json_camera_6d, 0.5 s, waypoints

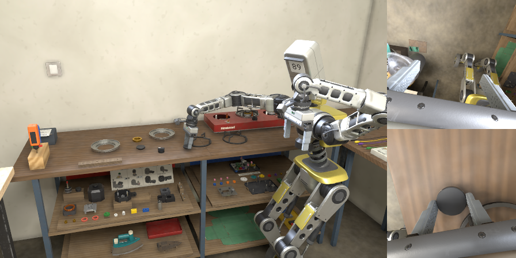R -34 93 1908, -16 94 29, -37 -33 87, 52. L 368 42 1157, -1 94 35, -26 -34 90, 110. Base. Camera 789, 1 -94 -35
{"right": {"position": [-0.034, 0.093, 1.908], "rotation": [-0.915, -0.034, -0.403, -0.370, -0.329, 0.869], "gripper": 0.052}, "left": {"position": [0.368, 0.042, 1.157], "rotation": [-0.966, 0.086, -0.243, -0.258, -0.342, 0.904], "gripper": 0.110}, "base": [0.000, 0.000, 0.000]}

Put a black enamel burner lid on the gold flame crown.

{"right": {"position": [-0.004, 0.020, 1.931], "rotation": [-0.953, -0.083, -0.290, -0.246, -0.343, 0.907], "gripper": 0.042}, "left": {"position": [0.368, 0.042, 1.157], "rotation": [-0.966, 0.086, -0.243, -0.258, -0.343, 0.903], "gripper": 0.110}, "base": [0.000, 0.000, 0.000]}
